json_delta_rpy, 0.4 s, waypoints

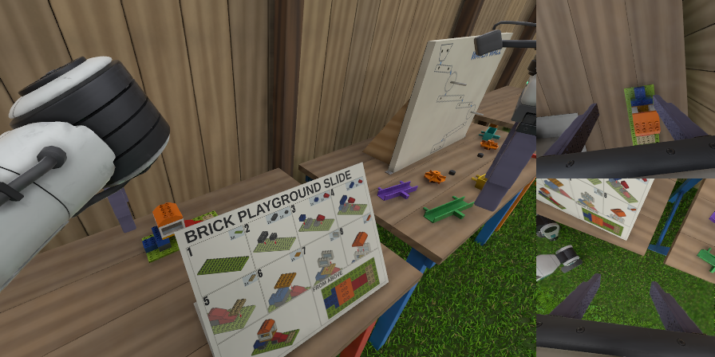R 515 -306 323, 0 0 -100, 80 -60 0, 90. L 550 375 178, -1 0 -100, 78 62 -1, 100. Base. Camera 158 9 552, 83 9 -56, 11 -99 0

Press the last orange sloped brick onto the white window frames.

{"done": true}
